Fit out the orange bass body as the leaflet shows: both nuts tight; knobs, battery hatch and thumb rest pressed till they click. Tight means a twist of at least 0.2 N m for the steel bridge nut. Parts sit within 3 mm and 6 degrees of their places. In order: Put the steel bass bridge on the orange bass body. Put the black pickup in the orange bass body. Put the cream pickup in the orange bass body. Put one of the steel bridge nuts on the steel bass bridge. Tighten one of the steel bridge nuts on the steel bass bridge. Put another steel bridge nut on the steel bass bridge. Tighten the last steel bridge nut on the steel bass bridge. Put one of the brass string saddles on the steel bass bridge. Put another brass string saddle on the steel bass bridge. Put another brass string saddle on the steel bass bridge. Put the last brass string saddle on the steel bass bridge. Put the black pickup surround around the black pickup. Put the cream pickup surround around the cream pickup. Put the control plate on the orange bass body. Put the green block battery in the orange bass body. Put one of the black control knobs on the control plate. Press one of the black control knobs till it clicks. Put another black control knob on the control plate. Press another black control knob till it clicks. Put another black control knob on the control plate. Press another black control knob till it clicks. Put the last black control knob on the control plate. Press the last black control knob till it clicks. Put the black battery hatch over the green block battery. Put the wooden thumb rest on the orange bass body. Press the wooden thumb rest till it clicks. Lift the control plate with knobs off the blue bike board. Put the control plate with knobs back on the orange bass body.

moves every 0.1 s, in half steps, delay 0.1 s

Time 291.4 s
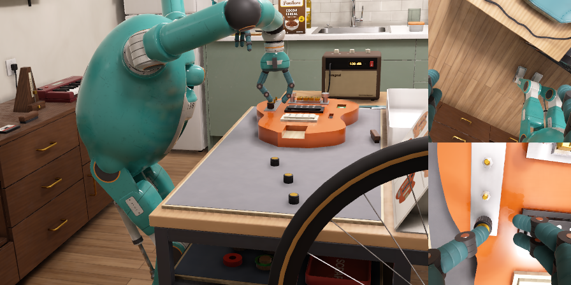C517 R545595674503600500599497488026t500479644i512522647m488523647e517523605 L528569807500600500520500402126t500575645i512426647m488426647e456507828

R499484496
R496472499
R496462501t500500499e490476502
R498468500t500503498e490476502
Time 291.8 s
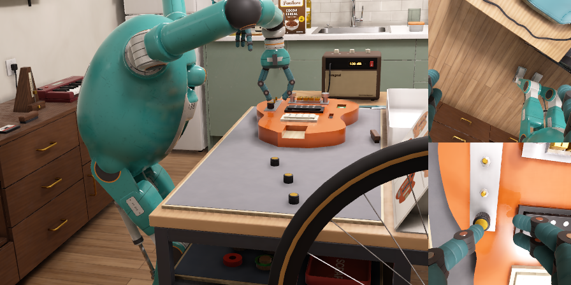C517 R545590674505600499599495488032t500473648i512522647m488523647e516520605 L528569807500600500520500402126t500575645i512426647m488426647e456507828

R502482500t500503498
Rt500502498
Rt500501499
hold
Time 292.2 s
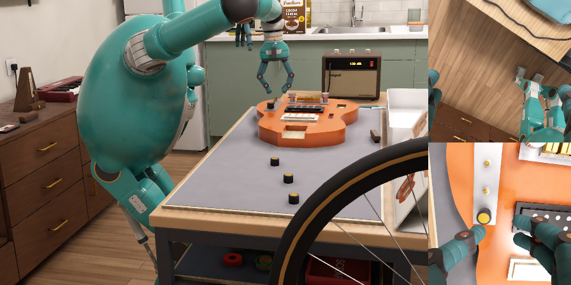C517 R545587674505600499599495488029t500476646i512522647m488523647e515518605 L528569807500600500520500402126t500575645i512426647m488426647e456507828

B500499502
B498495513
B496487530
B494479547
B493474558
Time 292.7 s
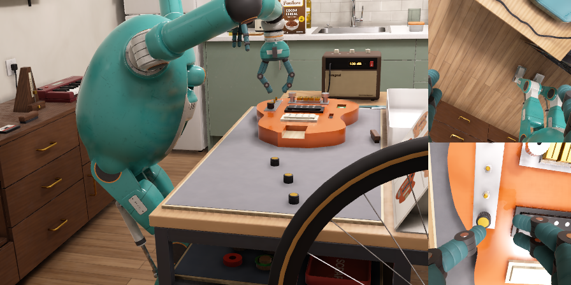C517 R546587677505600499600495494029t500476646i512522647m488523647e521518606 L521569809500600499526499403126t500575645i512426647m488426647e444507824

B493472563
B493473562
B494476554
B495482540
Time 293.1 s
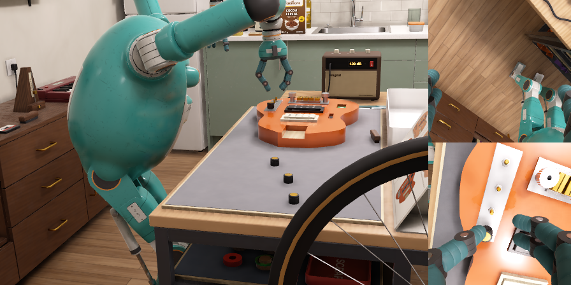C517 R545587684505600500599495512029t500476646i512522647m488523647e533518611 L496569810500600499543499410126t500575645i512426647m488426647e419507811

B497490522
hold
hold
hold
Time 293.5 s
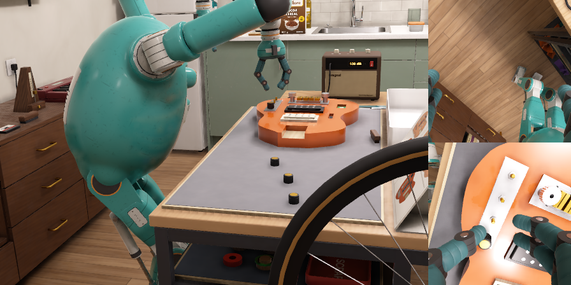C517 R544587687505600501598495518029t500476646i512522647m488523647e536518612 L489569809500600500548500412126t500575645i512426647m488426647e414507808

hold
hold
hold
hold
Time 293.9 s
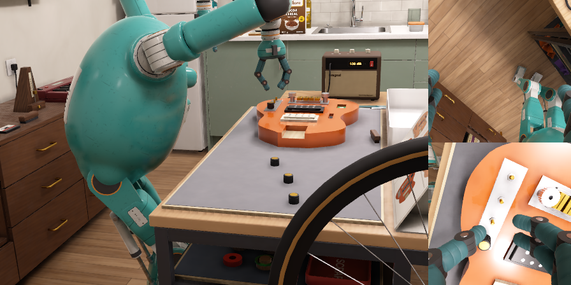C517 R544587687505600501598495518029t500476646i512522647m488523647e536518612 L489569809500600500548500412126t500575645i512426647m488426647e414507808

R500490480t500498500i500503500m500502500
R496482454
R495482419t500498500
R494486393
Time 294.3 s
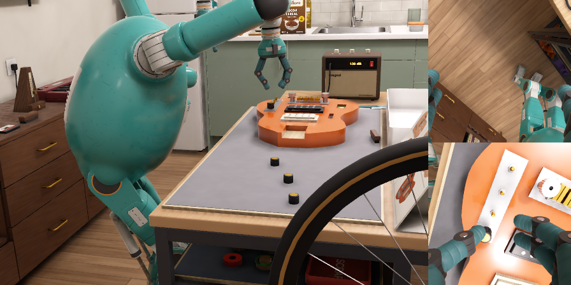C517 R544584680505600501598495518032t500475646i512525647m488524647e532517603 L489569809500600499548500412126t500575645i512426647m488426647e414507808

R494492375e437504386
R493496369498502502500
R493500369
R493502371500502500500
